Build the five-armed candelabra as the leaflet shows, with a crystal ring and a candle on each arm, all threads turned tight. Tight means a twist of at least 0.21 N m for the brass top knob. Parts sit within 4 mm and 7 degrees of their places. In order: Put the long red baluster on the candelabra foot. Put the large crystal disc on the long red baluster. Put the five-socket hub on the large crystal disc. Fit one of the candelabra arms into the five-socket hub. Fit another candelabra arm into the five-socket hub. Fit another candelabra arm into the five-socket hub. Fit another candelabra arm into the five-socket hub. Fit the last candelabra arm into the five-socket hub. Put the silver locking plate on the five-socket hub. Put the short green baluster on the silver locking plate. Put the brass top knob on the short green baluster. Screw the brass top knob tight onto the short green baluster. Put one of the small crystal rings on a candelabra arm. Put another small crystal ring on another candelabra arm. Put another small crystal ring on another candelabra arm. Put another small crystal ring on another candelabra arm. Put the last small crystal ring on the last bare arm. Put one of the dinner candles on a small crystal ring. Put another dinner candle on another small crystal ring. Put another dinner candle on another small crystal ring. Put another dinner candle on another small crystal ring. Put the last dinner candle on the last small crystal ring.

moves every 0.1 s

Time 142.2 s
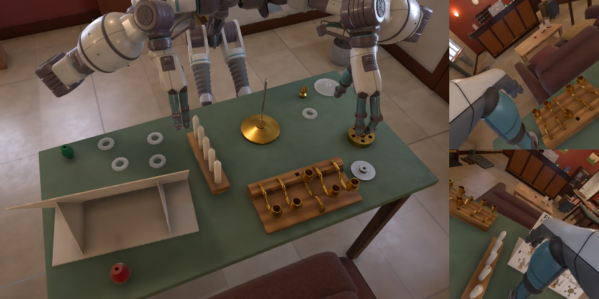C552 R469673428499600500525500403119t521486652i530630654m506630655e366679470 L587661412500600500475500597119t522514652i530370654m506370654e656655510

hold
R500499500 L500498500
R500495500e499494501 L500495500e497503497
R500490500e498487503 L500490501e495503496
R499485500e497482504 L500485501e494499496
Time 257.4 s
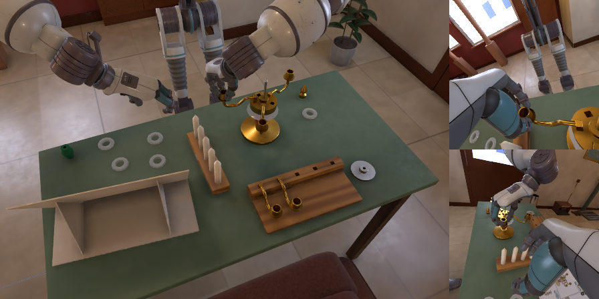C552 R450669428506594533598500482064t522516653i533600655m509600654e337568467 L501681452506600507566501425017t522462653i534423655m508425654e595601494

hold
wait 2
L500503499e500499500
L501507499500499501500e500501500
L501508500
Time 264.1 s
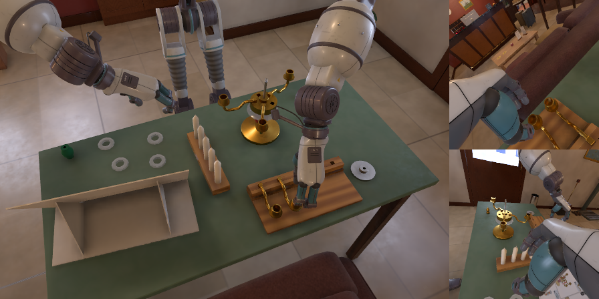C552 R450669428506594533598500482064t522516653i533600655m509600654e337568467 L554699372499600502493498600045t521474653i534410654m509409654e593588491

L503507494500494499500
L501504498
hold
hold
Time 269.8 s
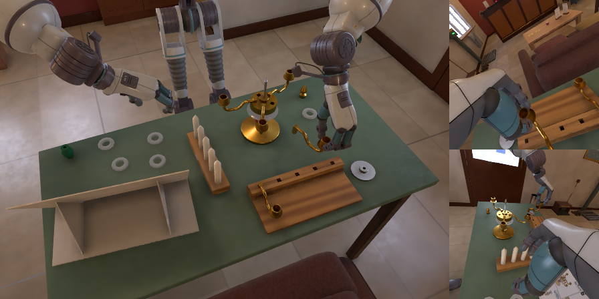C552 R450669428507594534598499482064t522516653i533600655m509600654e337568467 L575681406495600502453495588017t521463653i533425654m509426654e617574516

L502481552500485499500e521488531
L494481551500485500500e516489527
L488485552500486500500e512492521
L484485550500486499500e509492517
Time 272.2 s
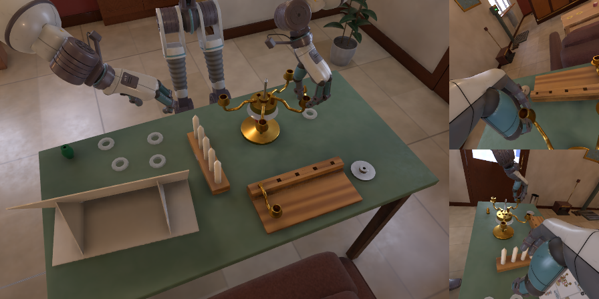C552 R450669428506594534598500482064t522516653i533600655m509600654e337568467 L566680444498600499424499565017t521463653i533425654m509426654e626575530

L500502501
hold
L499501500
hold
L500500500
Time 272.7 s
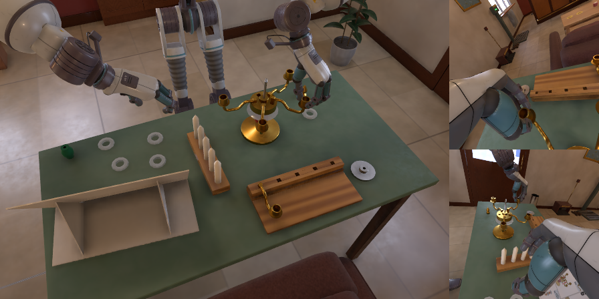C552 R450669428506594533598500482064t522516653i533600655m509600654e337568467 L566681444498600499424499565017t521463653i533425654m509426654e626575530

Lt501480494i498512496
hold
hold
L500503500e498499496
L500507500500499500500e497501495
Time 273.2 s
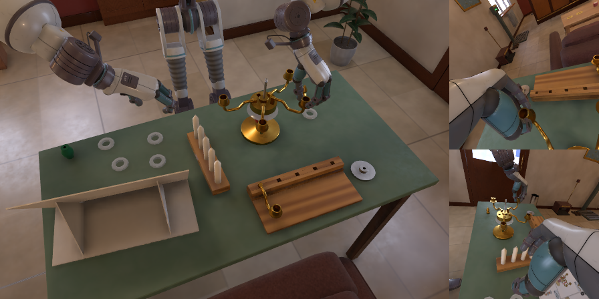C552 R450669428506594533598499482064t522516653i533600655m509600654e337568467 L566681444498600499424499565018t521463653i533425654m509426654e626575529

L500509500
L500507500500500499500
hold
L500502500500500500500
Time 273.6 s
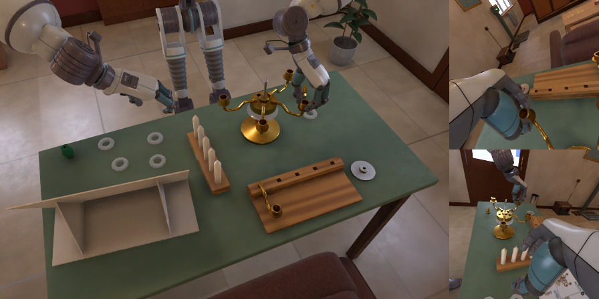C552 R450669428506594534598500482064t522516653i533600655m509600654e337568467 L566685444499600499424500565018t521463653i533425654m509426654e625577528

hold
hold
Lt501484496i499509497m500506498
Lt500495499i500503499m500502499
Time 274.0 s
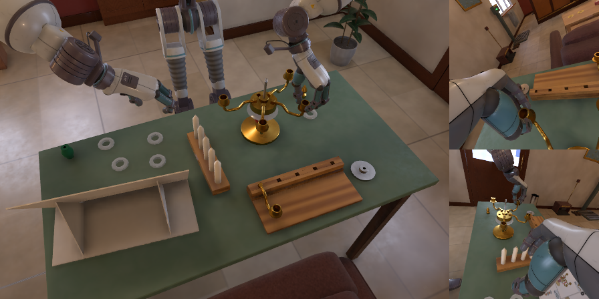C552 R450669428506594533598499482064t522516653i533600655m509600654e337568467 L566685444499600499424500564018t521463653i533425654m509426654e625577528

Lt500501500i500499500m500499500
hold
Li499499500m500499500
Lt500501500
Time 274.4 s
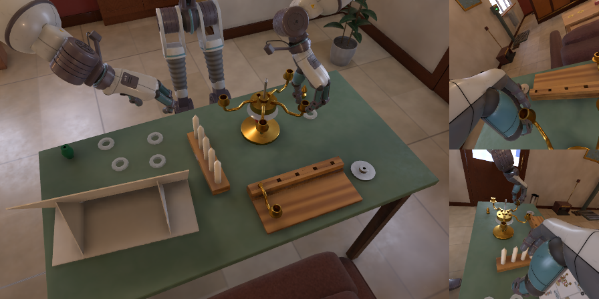C552 R450669428506594533598500482064t522516653i533600655m509600654e337568467 L566685444498600499424500564022t521465653i533423655m509424654e625577528

Lt500503500i500497500m500497500
Lt500507500i500492500m500491500
Lt500509500i500487499m500486499
Li500490500m500488500
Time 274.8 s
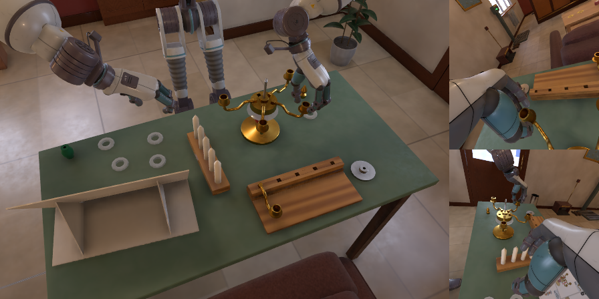C552 R450669428506594533598500482064t522516653i533600655m509600654e337568467 L566685444498600499424500564037t521472653i533415654m509415654e625577528

Lt501503500m500495500
Li500499500
hold
hold
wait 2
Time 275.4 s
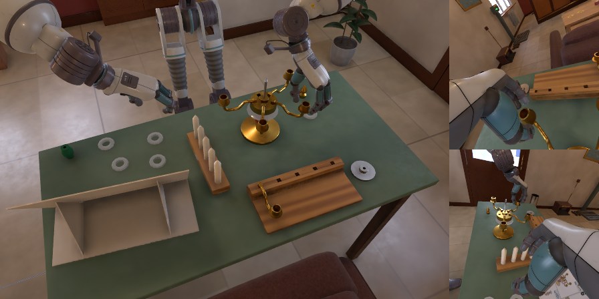C552 R450669428506594534598500482064t522516653i533600655m509600654e337568467 L566685444498600499424500564045t522475653i533410654m509409654e625577528

L500498500
L500490500
L499482498
L495479486500501500500e495487494
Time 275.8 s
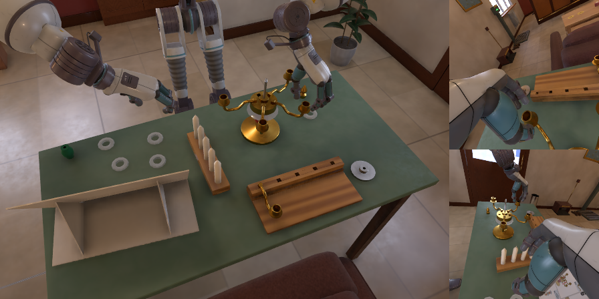C552 R450669428506594533598499482064t522516653i533600655m509600654e337568467 L566680444498600499424500564045t522475653i533410654m509409654e625575529

L490483472500503500500e488487482
L485490458501504500500e481493471
L483499451501504500500e477500466
L482501446501505500500e474502464
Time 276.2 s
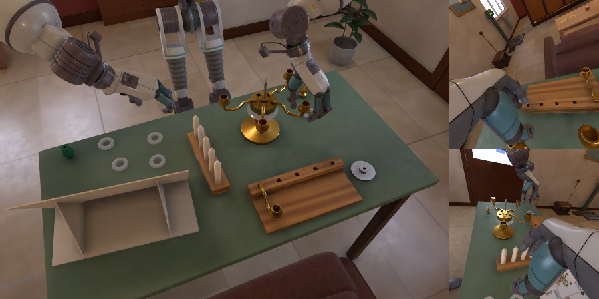C552 R450669428506594533598500482064t522516653i533600655m509600654e337568467 L560677426498600500427499569045t522475653i533410654m509409654e618572518

L482503447500505500500e473504465
L482507449500505500500e472508466
L482510450500505500500e470511467
L483513449499505500500e469513468
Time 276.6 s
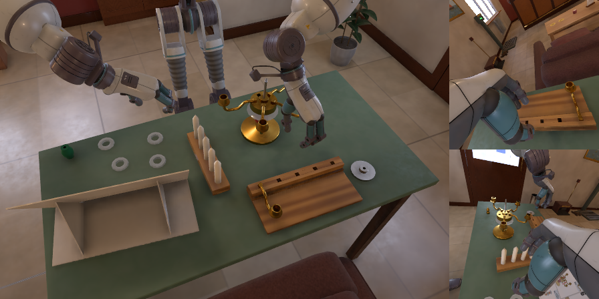C552 R450669428506594533598500483064t522516653i533600655m509600654e337568467 L553680404498600502433497574045t522475653i533410654m509409654e606574503

L483518450499504500500e468517470
L484524452500504500500e467521471
L484525453499505500500e465523473
L485526454499505500500e464526474
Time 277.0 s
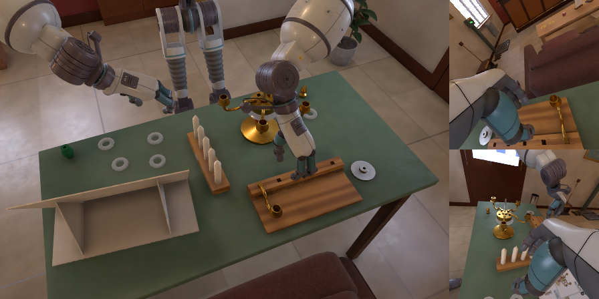C552 R450669428506594534598500483064t522516653i533600655m509600654e337568467 L546690384498600504438496578045t522475653i533410654m509409654e592582490

L485525456499504500500e463527476
L487524462499503500500e465525480
L489520468499503499500
L493514475498502499500
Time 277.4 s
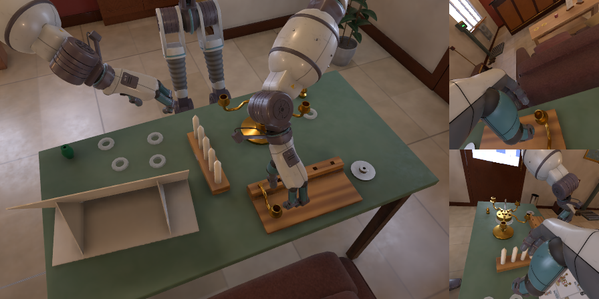C552 R450669428506594533598500482064t522516653i533600655m509600654e337568467 L541698368499600505441495581045t522475653i533410654m509409654e577592481

L495512484498502500500
L499506492
L500502498499500500500
L500500500
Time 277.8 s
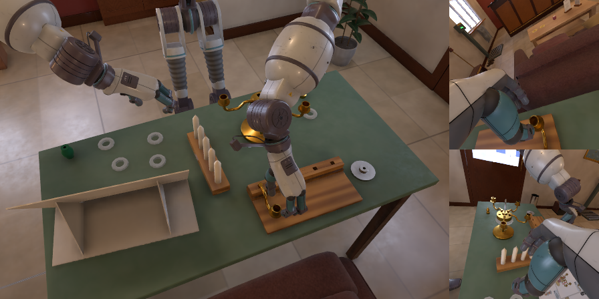C552 R450669428506594533598499482064t522516653i533600655m509600654e337568467 L540700365498600504442496581045t522475653i533410654m509409654e573596479

hold
hold
hold
L500508500
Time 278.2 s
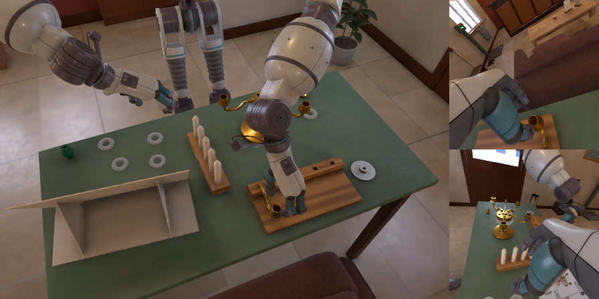C552 R450669428506594533598499482064t522516653i533600655m509600654e337568467 L540701365499600503442496581045t522475653i533410654m509409654e573596479

L500517500
L500524501500500499500
L500524500e492513498
L500520500e492510498
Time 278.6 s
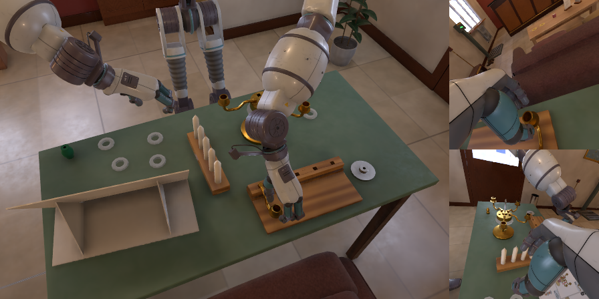C552 R450669428506594533598500482064t522516653i533600655m509600654e337568467 L540710365499600504442497581045t522475653i533410654m509409654e570602479

L499516500
L500508500
hold
L501501500
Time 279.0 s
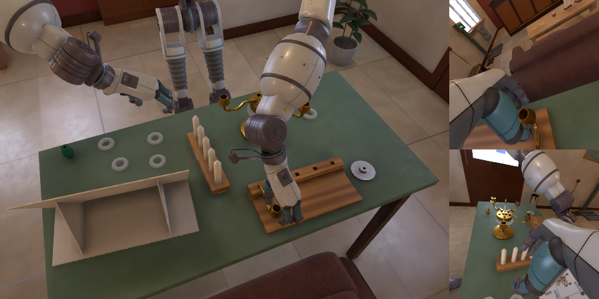C552 R450669428506594533598499482064t522516653i533600655m509600654e337568467 L540713365499600503442497581045t522475653i533410654m509409654e568604479

hold
Lt500499500i500501500m500501500
Lt500495500i500504500m500504500
hold
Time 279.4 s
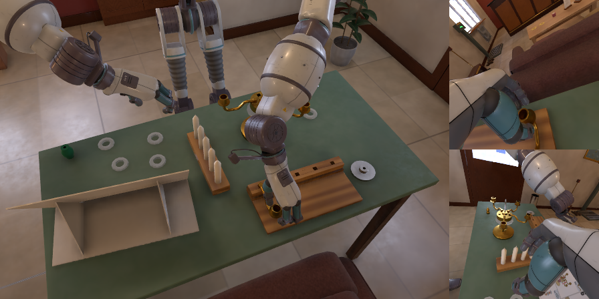C552 R450669428506594533598500482064t522516653i533600655m509600654e337568467 L540713365499600503442497581040t522472653i533412654m509412654e568605479

Lt500496500i500504500m500504500
Lt500497500i500504500m500504500
Lt500497500i500504500m500504500
Lt500497500i500504500m500504500
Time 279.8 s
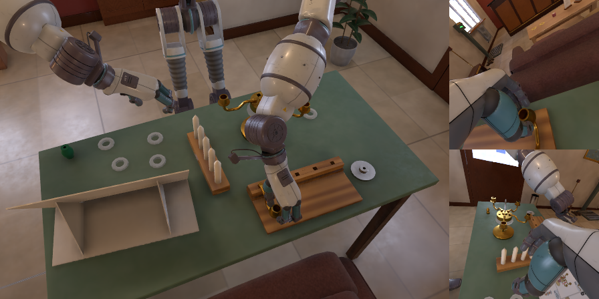C552 R450669428506594533598500482064t522516653i533600655m509600654e337568467 L540713365499600503442497581031t522468653i533417654m509417654e568605479

Lt499497500i500504500m500504500
Lt499501500i500504500m500504500
Li500504500m500504500
Li500504500m500504500
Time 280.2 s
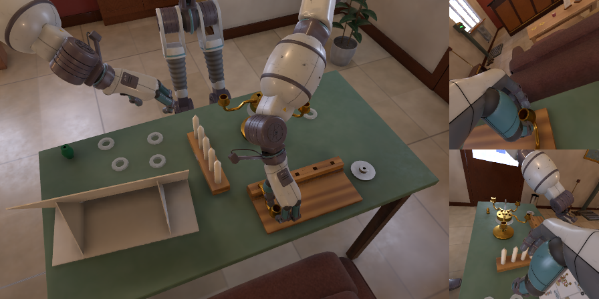C552 R450669428506594533598499482064t522516653i533600655m509600654e337568467 L540713365499600503442497581026t521469653i533422654m509422654e568605479

Li500504500m500504500
Li500504500m500504500
Li500504500m500504500
Li501500500m500504500
Li500499500m500505500
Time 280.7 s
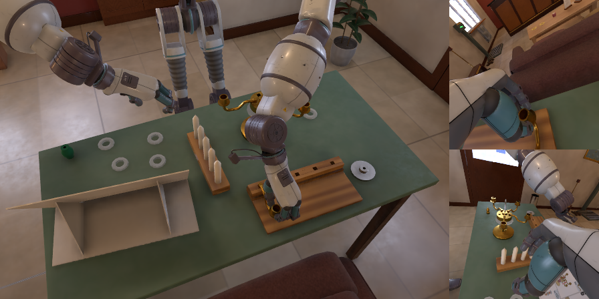C552 R450669428506594533598499482064t522516653i533600655m509600654e337568467 L540713365499600503442497581022t521469653i534425655m509427655e568605479

Lt501494499i500503499m500501499
Lt501485497i499507498m499505497
Lt502478495i498510497m499508496
Lt501484497i498508498m499507497
Lm500507497
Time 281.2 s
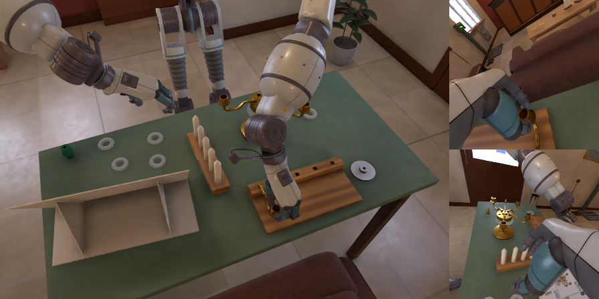C552 R450669428506594533598499482064t522516653i533600655m509600654e337568467 L540713365499600503442497581018t521465653i533426655m508428654e568605479

L501500499502500501500i499508497
L501499499504500502500
L500496498506500502500
L500493499506500501500
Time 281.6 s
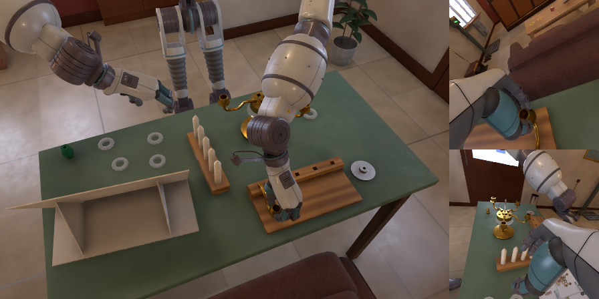C552 R450669428506594533598500482064t522516653i533600655m509600654e337568467 L540712365497600509442491581018t521466653i534427654m509428654e567605478

L500489499504500501500t502482495i498509497
L500486500t502480494i498510497m499508496
L500484501t502478493i498511496m499509496
L500484501499500500500t501485495i498509497m499506497e506487500
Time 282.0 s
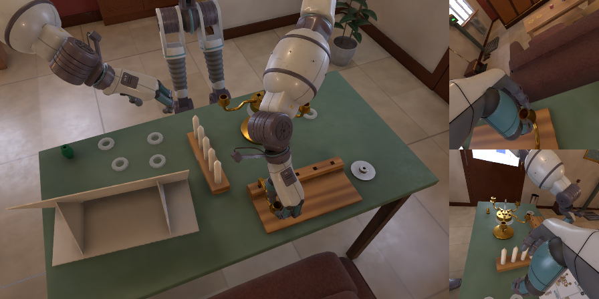C552 R450669428506594533598499482064t522516653i533600655m509600654e337568467 L540707365496599511442489581018t521465653i534426654m509428654e568603478

L500489500t501485496m500507497
L500495500
Lt501482495i499510497
L500499500501500500500t502479494i499511496m499508496
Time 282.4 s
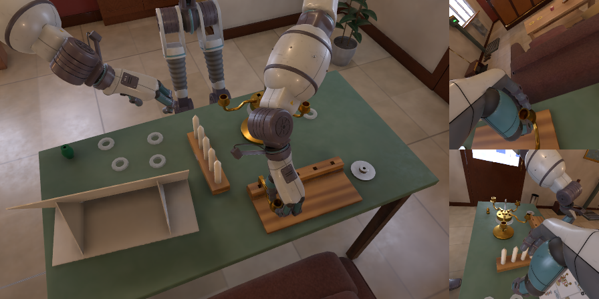C552 R450669428506594534598500482064t522516653i533600655m509600654e337568467 L540705365497599510442490581018t521466653i534427654m509428654e569600478

L500499500t502478493i498511496m499509496
hold
hold
hold
